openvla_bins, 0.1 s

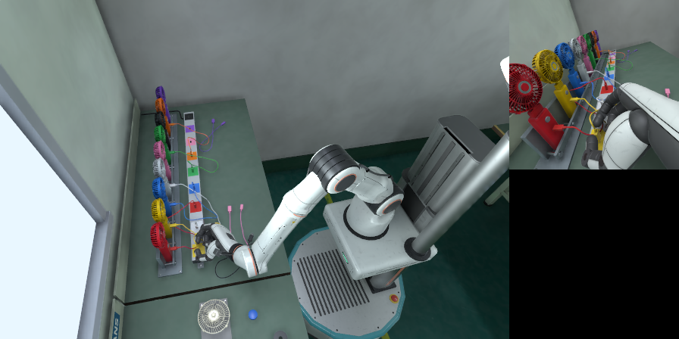R -224 297 1162, -77 45 44, -8 -77 63, 7, tips 25 45 155, 26 85 154, 9 62 103, -14 57 92, -30 56 83. Base. Camera 1137, -1 -64 -77

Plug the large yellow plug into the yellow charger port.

130 127 128 128 128 128 24 128 128 128 128 129 128 128 127 130 128 128 128 128 128 128 128 128 128
